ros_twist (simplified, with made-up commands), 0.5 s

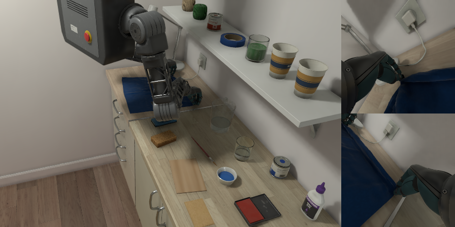R 501 -128 23, 26 -8 -96, 97 5 26, 0, tips 16 42 126, 21 54 127, 4 48 126, -12 47 122. L 640 202 24, 30 16 -94, -93 -15 -33, 0, tips 18 -47 123, 21 -63 125, 4 -51 125, -13 -53 121. Base. Camera -646 -1049 958, 59 57 -57, 72 -69 6

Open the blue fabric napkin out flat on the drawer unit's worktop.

right_twist: {linear: {x: 0.000, y: -0.001, z: -0.004}, angular: {x: 0.00, y: 0.00, z: 0.00}}
right_gripper: {position: 0.000}
right_thumb: {thumb_x: 0.000, thumb_y: 0.000, thumb_z: 0.000}
right_index: {index_x: 0.000, index_y: 0.000, index_z: 0.000}
right_middle: {middle_x: 0.000, middle_y: 0.000, middle_z: 0.000}
right_ring: {ring_x: 0.000, ring_y: 0.000, ring_z: 0.000}
left_twist: {linear: {x: -0.007, y: -0.002, z: 0.008}, angular: {x: 0.16, y: 0.01, z: 0.67}}
left_gripper: {position: 0.000}
left_thumb: {thumb_x: 0.000, thumb_y: 0.000, thumb_z: 0.000}
left_index: {index_x: 0.000, index_y: 0.000, index_z: 0.000}
left_middle: {middle_x: 0.000, middle_y: 0.000, middle_z: 0.000}
left_ring: {ring_x: 0.000, ring_y: 0.000, ring_z: 0.000}
cmd_vel: {linear: {x: 0.000, y: 0.000}, angular: {z: 0.000}}
